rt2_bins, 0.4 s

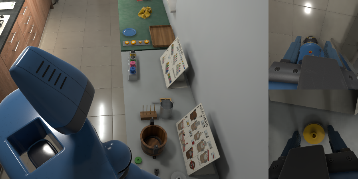R 447 -633 17, -9 -24 -97, -94 34 0, 68. L 339 525 95, 6 7 -100, 77 -64 0, 58. Base. Camera -145 -565 1587, 46 48 -75, 72 -69 0

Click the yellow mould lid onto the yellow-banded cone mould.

0 128 129 128 128 127 127 151 128 128 128 128 128 128 98 128 128 128
